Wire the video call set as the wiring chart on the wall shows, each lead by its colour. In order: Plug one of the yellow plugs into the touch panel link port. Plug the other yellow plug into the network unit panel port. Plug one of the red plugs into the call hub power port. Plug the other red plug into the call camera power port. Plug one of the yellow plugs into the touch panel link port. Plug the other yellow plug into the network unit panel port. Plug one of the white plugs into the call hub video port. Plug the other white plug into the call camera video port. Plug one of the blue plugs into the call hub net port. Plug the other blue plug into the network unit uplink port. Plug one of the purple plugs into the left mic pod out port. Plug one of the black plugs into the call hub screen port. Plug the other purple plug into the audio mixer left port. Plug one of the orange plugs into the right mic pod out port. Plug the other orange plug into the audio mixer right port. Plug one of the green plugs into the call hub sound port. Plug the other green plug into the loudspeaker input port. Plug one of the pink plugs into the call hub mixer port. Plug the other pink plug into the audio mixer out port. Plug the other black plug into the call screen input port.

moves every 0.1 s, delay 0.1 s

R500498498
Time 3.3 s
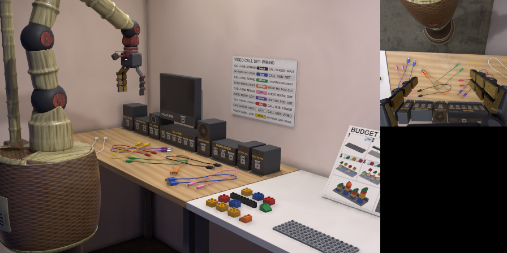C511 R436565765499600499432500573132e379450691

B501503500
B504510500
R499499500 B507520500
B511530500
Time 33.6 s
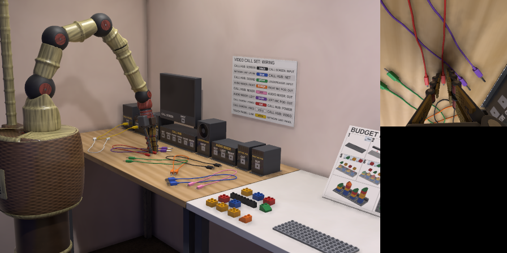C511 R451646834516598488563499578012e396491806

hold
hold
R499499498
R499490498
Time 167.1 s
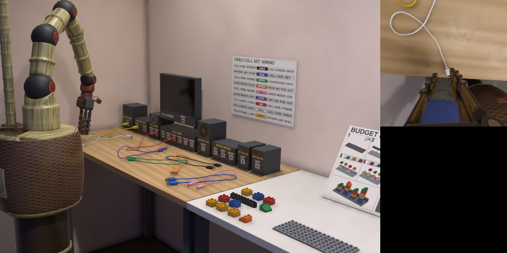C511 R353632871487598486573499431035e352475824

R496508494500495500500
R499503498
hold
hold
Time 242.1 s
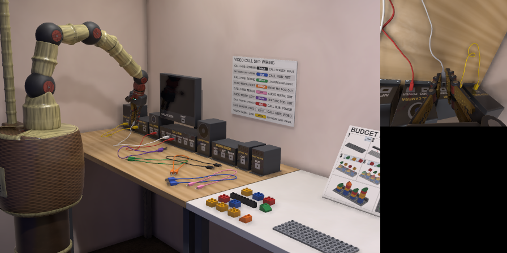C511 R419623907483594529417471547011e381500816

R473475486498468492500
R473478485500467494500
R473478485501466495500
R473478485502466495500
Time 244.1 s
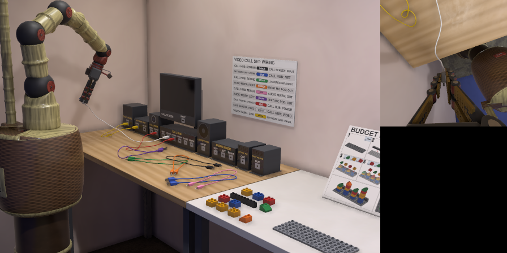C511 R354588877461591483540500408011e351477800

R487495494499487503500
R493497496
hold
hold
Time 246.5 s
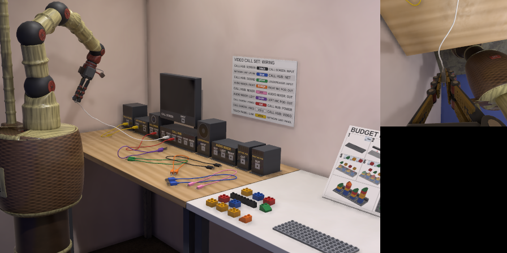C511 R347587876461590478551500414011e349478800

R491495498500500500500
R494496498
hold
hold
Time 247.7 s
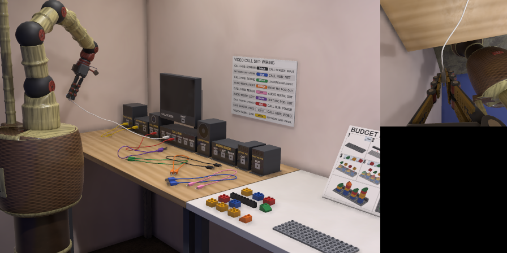C511 R339584875463590477551499414011e346476798

R500498499
hold
hold
hold
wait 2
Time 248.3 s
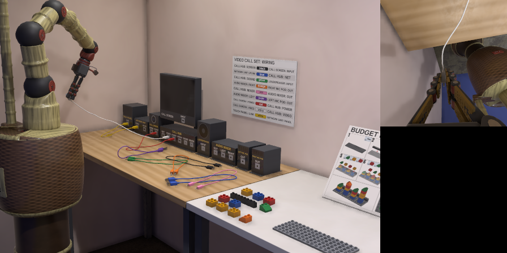C511 R339583875462590477551500414011e346476798

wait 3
R497497498
R495495498
R496496498
R498497498
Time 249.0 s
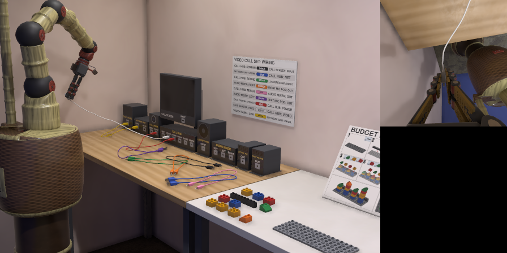C511 R338583875463590477551499414011e345476798

hold
hold
hold
R506508496499501495500
R513519493496502489500
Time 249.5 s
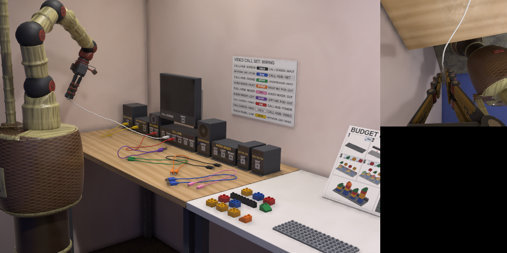C511 R338583875463590477550499414011e345476797

R518529490494502483500
R522535489493503478500
R525539487491503476500
R526541487490502475500
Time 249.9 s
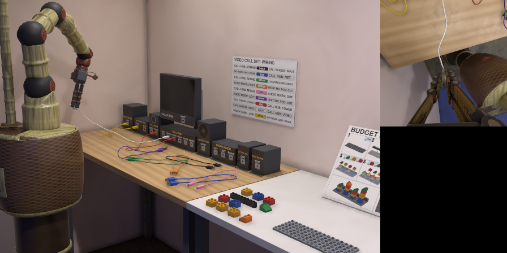C511 R347597871487594469544478413011e344478801

R526542488489501476500
R524542489487500477500
R519542490485498479500
R515540491483495481500
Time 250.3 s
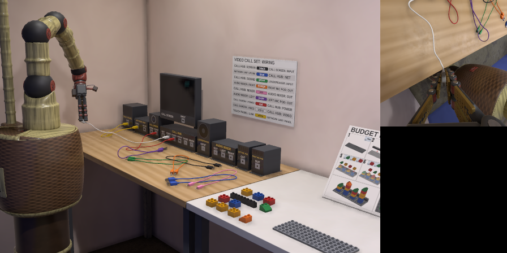C511 R358616867518586452530449420011e341489816

R512538492482493483500
R509536492482493484500
R508534492482493485500
R508532492484493485500
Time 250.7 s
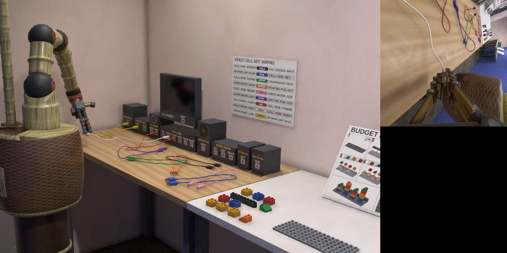C511 R363632865542562434520423440011e336509836

R507529493488494487500
R505522494493496492500
R502515496497498497500
R501507498
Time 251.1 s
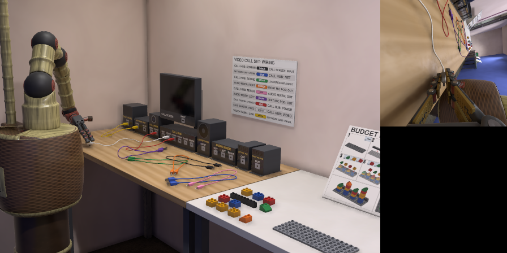C511 R365644863556544429511412454011e332530847

hold
Re500513494
hold
Re499511497
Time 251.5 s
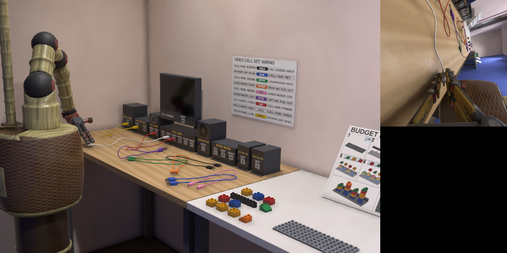C511 R365645863556544429511412454011e332532847

hold
R500498498500500500510
R500498498500500500508
hold
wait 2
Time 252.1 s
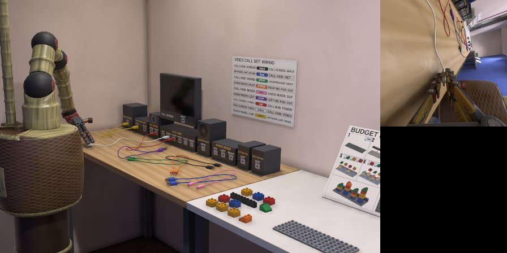C511 R365645863556543429511412454011e332533846

hold
hold
hold
R498497501
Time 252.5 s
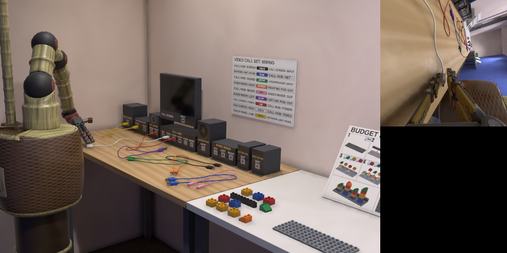C511 R365645863556543429511412454018e332533846

R493493507501500500500
R491489511503501503503
R496486507509502510500e507479487
R503484500515503517506
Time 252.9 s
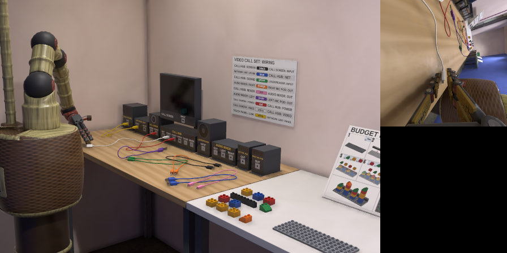C511 R363643867554548430514414451019e331531846

R508482495519504521500
R509482494521505522509
R509483494522505522500
R508484494523505522505
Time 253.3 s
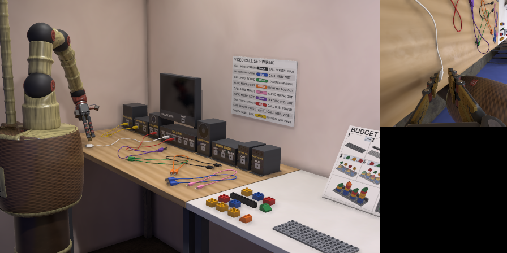C511 R366636865529579446534439428028e340509831

R509484493523505521500
R509485492523505520500
R508487492523505518500
R508493493520504514500
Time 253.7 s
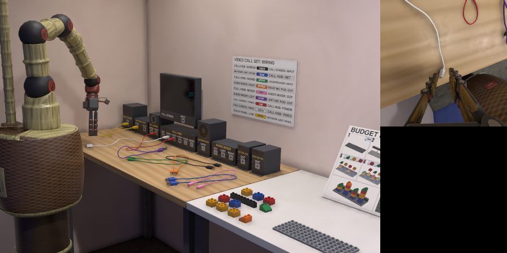C511 R370631862498597477541480411031e350492808

R505504496513502508500
R502512498506501504503
R500508499
Re510482525
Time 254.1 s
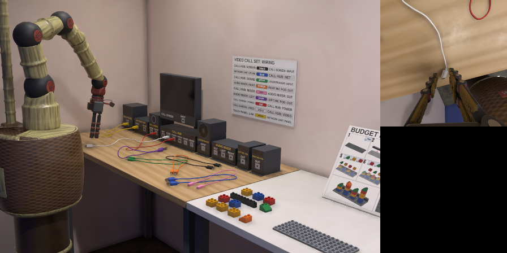C511 R371633861486599494539500408031e354489798

R500498498
hold
hold
hold
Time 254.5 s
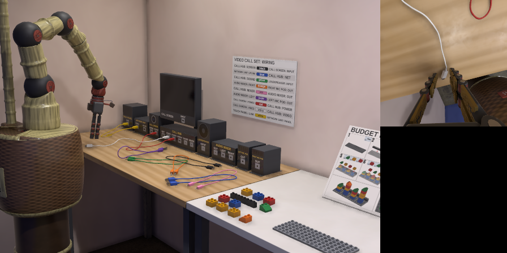C511 R371633861486599494539500408034e354489798

R500498499
hold
R499499495504504501500
R499500490509510503500
R498500486513514504500
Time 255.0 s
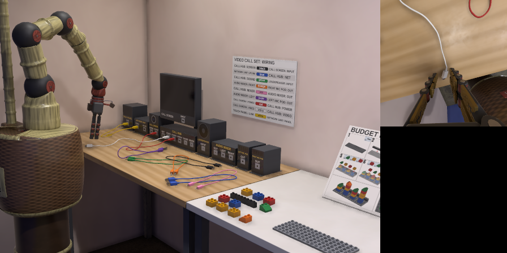C511 R371634860484599498535504406034e354489797

R497500484515516504500
R498501486513515503500
R499501490509511502500
R499501495505506501500
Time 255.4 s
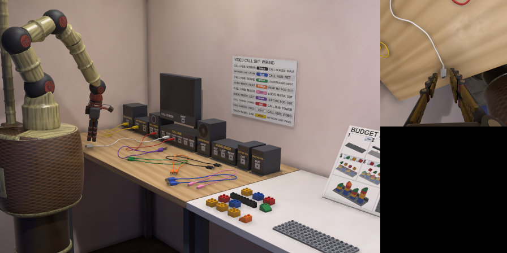C511 R370635854481596522513524404034e351488783

R499501498502502500500
hold
hold
hold
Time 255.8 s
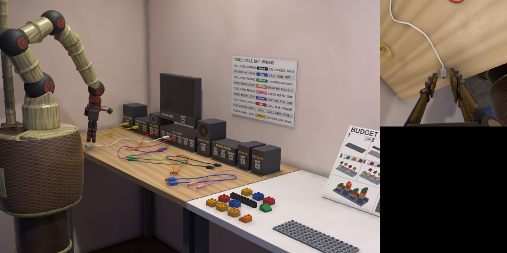C511 R370635854482595525510527404034e350488780

R499511503500501500494
R499522507
R499523506
R499516504
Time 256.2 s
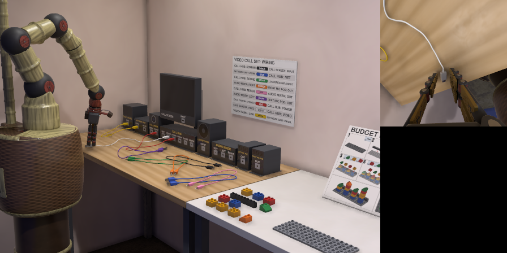C511 R370642856482595525509527404033e351492783

R499508501
hold
hold
R500499499501500500472
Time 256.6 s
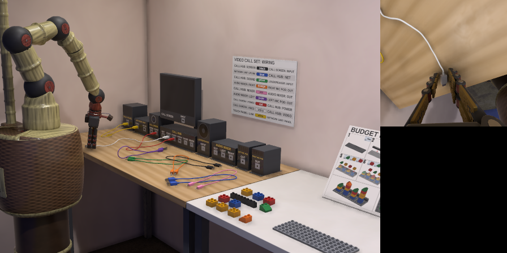C511 R369645857482595525509527404028e352495786

hold
R500499499
hold
hold
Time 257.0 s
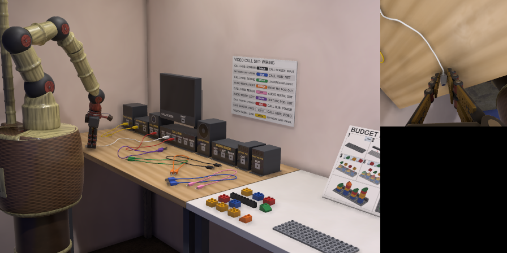C511 R369645857482595526509528404019e352495785

hold
R500497498
R500488498
R500480499
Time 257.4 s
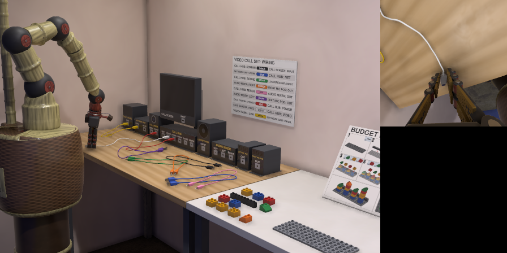C511 R369645857482595526509528404019e352495785

R500484499
hold
R500498500
hold
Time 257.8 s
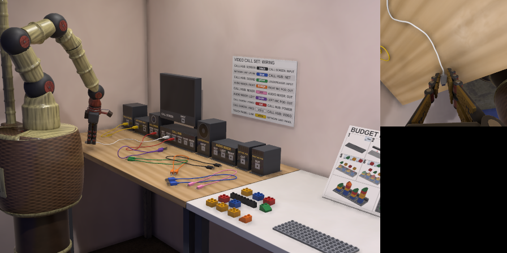C511 R369640857482595526509528404019e351492783

R500498499
hold
R500498498500501500500
R500490502497505500500
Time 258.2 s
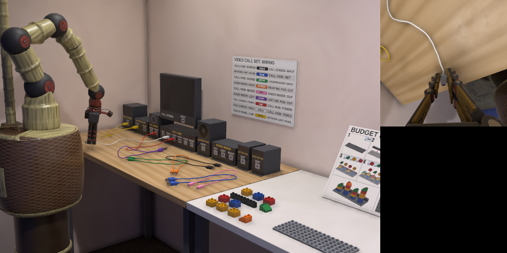C511 R369640857482595526509528404019e351492783

R501479507494510500500
R502468511490516501500
R502461514488521502500
R504457517487525503500
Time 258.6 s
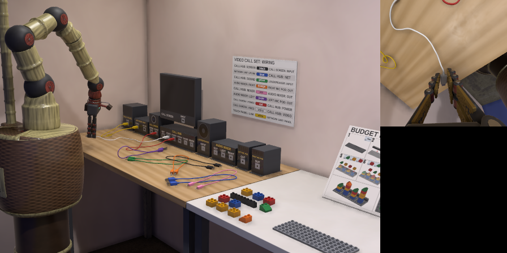C511 R370630861486597518490517402019e351485786

R507458518487529504500
R511466519490532505500
R514476520494533504500
R516484520496533503500
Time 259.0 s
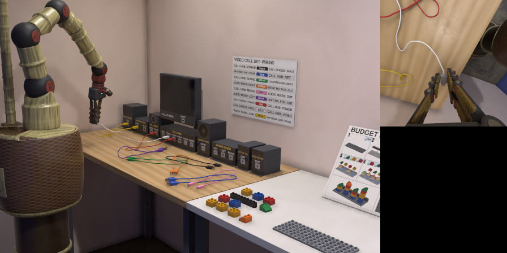C511 R374614869486599508448500415019e352476792

R517488520498534502500
R517489520499534502500
R517489519499534502500
R517489519499534503500
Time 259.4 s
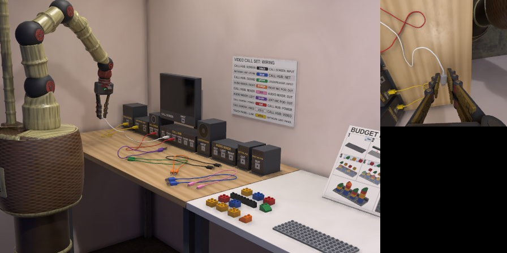C511 R381610879488599511413494451019e355476797

R518490519500533503500
R521495519501533503500
R525500519501534503500
R532510516502533504500
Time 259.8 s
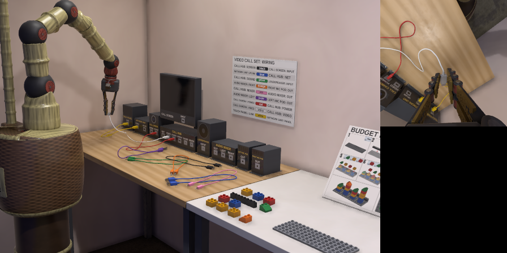C511 R389607888490598515401490500019e358476801

R539519515503532505500
R544527513505532506500
R546531512506531506500
R545533511506530505500
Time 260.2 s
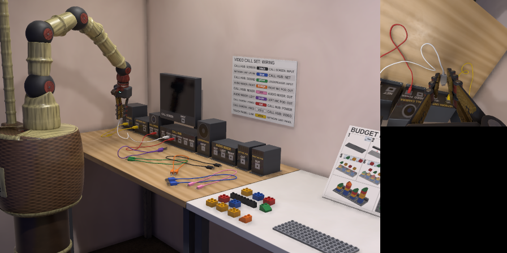C511 R407617896491597524414480546018e368483809

R543533511506528503500
R537533512505520501500
R530533514503510500500
R523526514502504499500
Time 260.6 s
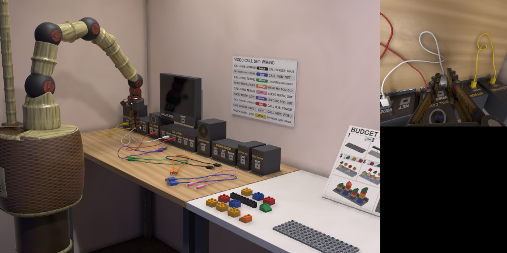C511 R424632902495595532436472572018e380495816

R518516513
R514505510
R511499507
R507497504
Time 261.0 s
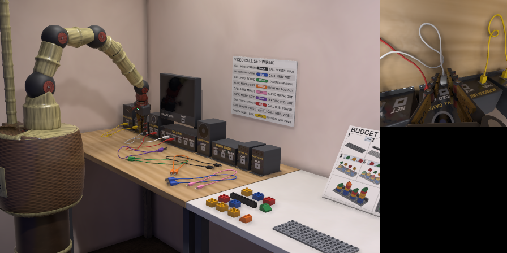C511 R432639908496594533437472573018e386504822

R503497502
R501499500
hold
hold
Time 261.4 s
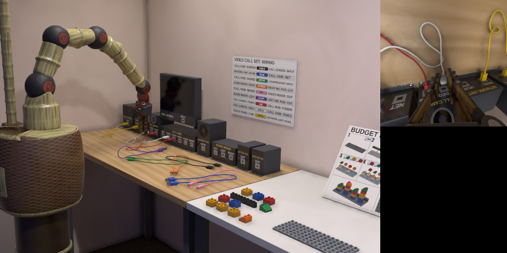C511 R433639910497594534437472572018e387505823

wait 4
R504497502499500501500
R508496506498500502500
R509497507499500502500
R507498505
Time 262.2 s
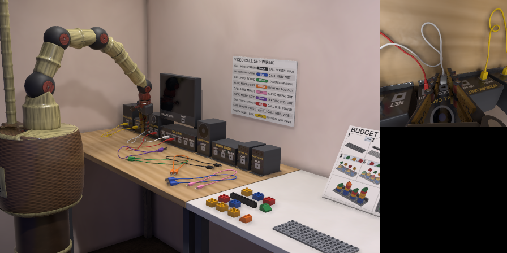C511 R435638911495595532437472573018e388506824

R505498502
hold
hold
R507498504
